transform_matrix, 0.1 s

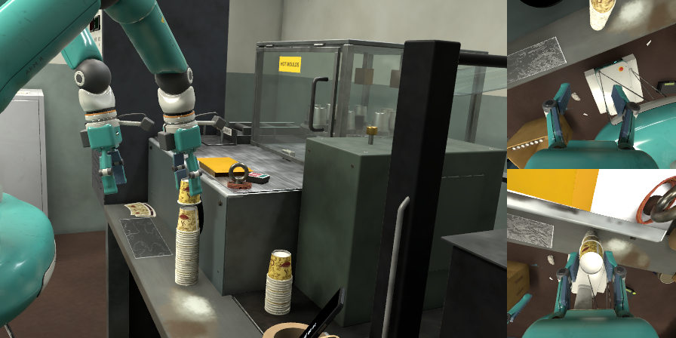R 497 67 223, 17 4 -98, 26 -97 0, 42. L 357 146 212, 18 -8 -98, -39 -92 0, 70. Camera 196 -901 486, 41 89 -21, 91 -41 6
right matrix: 0.952 0.255 0.171 0.497 0.252 -0.967 0.043 0.067 0.176 0.002 -0.984 0.223; gripper: 0.042
left matrix: 0.905 -0.386 0.180 0.357 -0.379 -0.922 -0.075 0.146 0.195 0.000 -0.981 0.212; gripper: 0.070

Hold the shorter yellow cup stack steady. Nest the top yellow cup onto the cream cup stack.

right matrix: 0.952 0.255 0.171 0.498 0.252 -0.967 0.043 0.067 0.176 0.002 -0.984 0.222
